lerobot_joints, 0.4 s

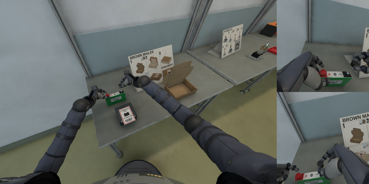R joints 43 7 -50 80 32 -49 64, 616 120 994, -1 71 -71, 100 2 0, 7, tips 16 31 125, 16 61 125, 7 44 65, -10 43 58, -22 41 52. L joints 3 26 -10 113 14 -55 74, 563 219 955, 43 -56 -71, -80 -60 0, 21, tips 15 -22 124, 15 -72 126, 7 -43 74, -10 -41 65, -22 -40 58. Torso joints 794. Base. Head 0 50. Camera 128 0 1501, 64 0 -77, 0 -100 0
{"right_j1.pos": 42.8, "right_j2.pos": 7.1, "right_j3.pos": -49.9, "right_j4.pos": 80.5, "right_j5.pos": 31.9, "right_j6.pos": -48.5, "right_j7.pos": 64.4, "right_grip.pos": 7, "right_thumb_x.pos": 15.7, "right_thumb_y.pos": 30.7, "right_thumb_z.pos": 124.6, "right_index_x.pos": 15.5, "right_index_y.pos": 61.1, "right_index_z.pos": 125.3, "right_middle_x.pos": 6.7, "right_middle_y.pos": 44.1, "right_middle_z.pos": 65.0, "right_ring_x.pos": -10.0, "right_ring_y.pos": 42.7, "right_ring_z.pos": 57.6, "right_little_x.pos": -21.6, "right_little_y.pos": 41.5, "right_little_z.pos": 52.2, "left_j1.pos": 2.9, "left_j2.pos": 25.6, "left_j3.pos": -10.1, "left_j4.pos": 113.1, "left_j5.pos": 13.6, "left_j6.pos": -55.1, "left_j7.pos": 74.5, "left_grip.pos": 21, "left_thumb_x.pos": 15.4, "left_thumb_y.pos": -21.9, "left_thumb_z.pos": 124.5, "left_index_x.pos": 15.0, "left_index_y.pos": -71.9, "left_index_z.pos": 125.5, "left_middle_x.pos": 6.6, "left_middle_y.pos": -43.3, "left_middle_z.pos": 73.5, "left_ring_x.pos": -9.8, "left_ring_y.pos": -40.9, "left_ring_z.pos": 65.3, "left_little_x.pos": -21.9, "left_little_y.pos": -39.7, "left_little_z.pos": 58.5, "t1.pos": 794.4, "forward.pos": 0.0, "left.pos": 0.0, "turn_left.pos": 0.0, "pan.pos": 0.1, "tilt.pos": 50.0}

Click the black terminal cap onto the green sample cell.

{"right_j1.pos": 42.9, "right_j2.pos": 7.1, "right_j3.pos": -49.9, "right_j4.pos": 80.2, "right_j5.pos": 32.0, "right_j6.pos": -48.4, "right_j7.pos": 64.3, "right_grip.pos": 0, "right_thumb_x.pos": 16.6, "right_thumb_y.pos": 37.8, "right_thumb_z.pos": 122.6, "right_index_x.pos": 16.5, "right_index_y.pos": 54.0, "right_index_z.pos": 123.4, "right_middle_x.pos": 6.7, "right_middle_y.pos": 44.1, "right_middle_z.pos": 65.2, "right_ring_x.pos": -10.1, "right_ring_y.pos": 42.8, "right_ring_z.pos": 57.1, "right_little_x.pos": -21.5, "right_little_y.pos": 41.5, "right_little_z.pos": 52.0, "left_j1.pos": 0.8, "left_j2.pos": 24.1, "left_j3.pos": -10.7, "left_j4.pos": 114.1, "left_j5.pos": 11.1, "left_j6.pos": -54.4, "left_j7.pos": 74.9, "left_grip.pos": 22, "left_thumb_x.pos": 15.3, "left_thumb_y.pos": -22.0, "left_thumb_z.pos": 124.5, "left_index_x.pos": 14.9, "left_index_y.pos": -71.7, "left_index_z.pos": 125.5, "left_middle_x.pos": 6.6, "left_middle_y.pos": -43.4, "left_middle_z.pos": 73.6, "left_ring_x.pos": -9.9, "left_ring_y.pos": -39.9, "left_ring_z.pos": 65.5, "left_little_x.pos": -20.9, "left_little_y.pos": -38.7, "left_little_z.pos": 59.7, "t1.pos": 794.4, "forward.pos": 0.1, "left.pos": 0.0, "turn_left.pos": 0.0, "pan.pos": 0.0, "tilt.pos": 50.0}
